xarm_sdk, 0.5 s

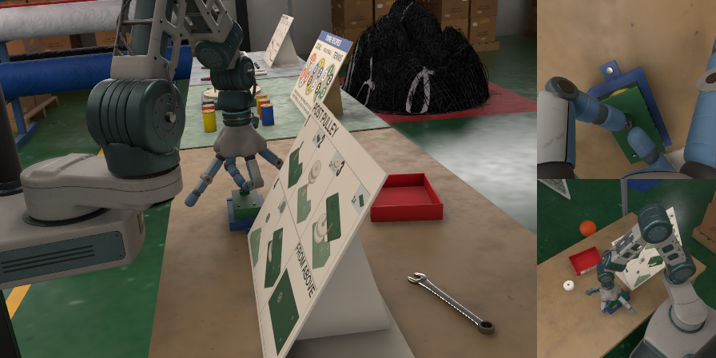R 397 132 41, 0 0 -100, 19 -98 0, 11, tips 0 -15 128, 124 0 138, 0 15 128, -124 0 139. Base. Camera 175 -928 471, 24 91 -35, 96 -28 -8
arm.set_servo_cartesian([397.0, 132.3, 40.7, 180.0, -0.1, 11.0])
arm.set_gripper_position(58)
arm.move_thumb(0.0, -14.5, 127.6)
arm.move_index(123.7, 0.0, 138.4)
arm.move_middle(0.0, 15.4, 127.5)
arm.move_ring(-123.6, 0.0, 138.6)
base.move(0.0, 0.0, 0.0)

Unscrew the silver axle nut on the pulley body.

arm.set_gripper_position(0)
arm.move_thumb(0.0, -10.8, 125.9)
arm.move_index(120.7, 0.0, 141.4)
arm.move_middle(0.0, 9.1, 124.2)
arm.move_ring(-120.6, 0.0, 141.6)
